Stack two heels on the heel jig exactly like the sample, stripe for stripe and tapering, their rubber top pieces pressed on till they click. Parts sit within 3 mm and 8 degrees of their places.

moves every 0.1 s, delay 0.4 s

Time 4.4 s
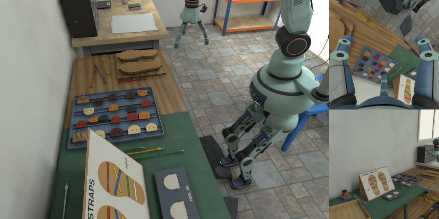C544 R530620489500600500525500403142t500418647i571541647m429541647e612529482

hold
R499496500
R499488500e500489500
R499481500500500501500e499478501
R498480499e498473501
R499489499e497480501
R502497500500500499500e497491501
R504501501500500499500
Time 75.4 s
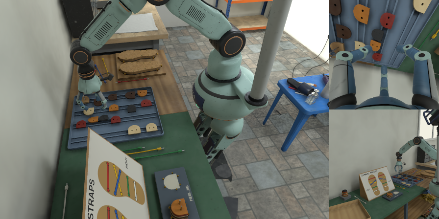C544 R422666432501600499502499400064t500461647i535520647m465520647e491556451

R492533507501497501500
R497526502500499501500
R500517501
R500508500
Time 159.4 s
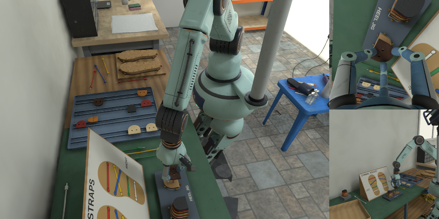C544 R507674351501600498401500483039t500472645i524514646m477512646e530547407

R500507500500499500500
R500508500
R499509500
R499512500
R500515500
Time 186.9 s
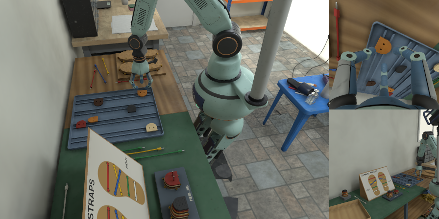C544 R472683483501600500510500400045t500469647i526515647m474515647e504539475

hold
R499504497t500488500i510506500m490506500
R499509494t500484500i514508500m486508500
R499511492500499500500
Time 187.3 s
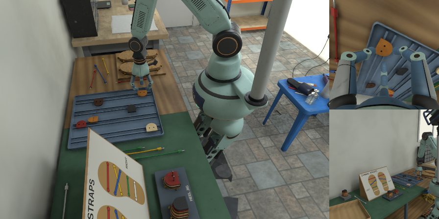C544 R472683483500600500510500400045t500469647i526515647m474515647e504540476

R499510493
R499506496
hold
hold
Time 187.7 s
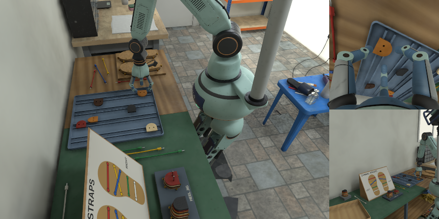C544 R472686481500600500510500401072t500455647i538522647m462522647e501542475

hold
R500501500
R500502500
R500508500
R500514500
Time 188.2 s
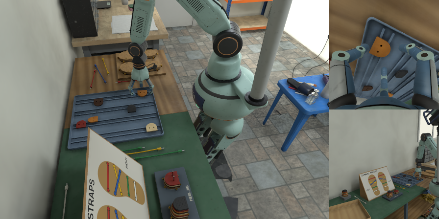C544 R471688480500600500511500401076t500454647i540523647m460523647e500543474

R500513500
R500508500
hold
hold
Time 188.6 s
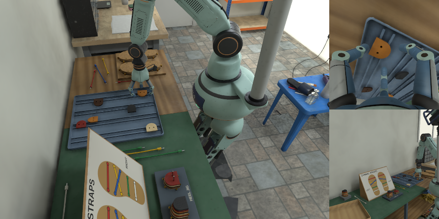C544 R471691480500600500511500401076t500454647i540523647m460523647e498546474

Rt500505500i496498500m504498500
hold
Rt500505500i495498500m504498500
Rt500505500i495497500m504498500
Rt500505500i495497500m504498500
